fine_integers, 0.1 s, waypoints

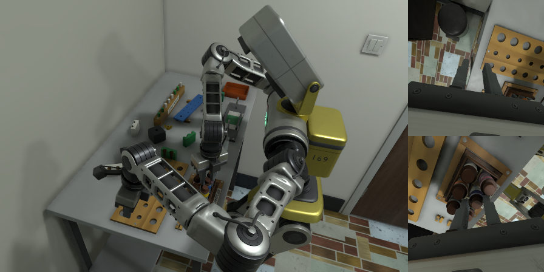R 265 129 87, 0 0 -100, -75 -66 0, 27. L 436 361 170, 21 -1 -98, 0 -100 1, 27. Base. Camera 179 792 833, 13 -76 -64, -97 -22 6
26452,12928,8674,-28601,12984,26,2735,43628,36054,17026,31161,-46,3289,2735,0,0,0

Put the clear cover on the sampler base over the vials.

26500,12081,10479,-28623,12827,-3,3135,43633,36026,16959,31161,-44,3288,2735,0,1,-3
